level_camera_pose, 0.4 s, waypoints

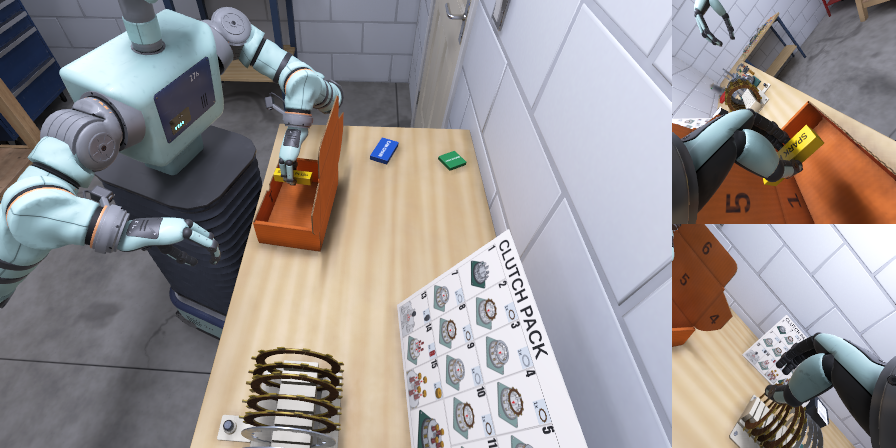R -213 477 331, 37 93 2, 93 -37 4, 26, tips 13 20 104, 18 59 105, 4 59 105. L -112 607 649, 0 100 1, 18 -1 98, 19, tips 12 -21 104, 18 -52 106, 3 -53 105. Base. Camera 745, -1 77 64, 100 1 0
R447619333537593502593463504026t500500500i500500500m500500500 L472652412500600501518499598019t500500500i500500500m500500500 B500500500

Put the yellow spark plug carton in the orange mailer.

Rm499500500 L470657402500600500518500598004t501490497i500508498m500503499
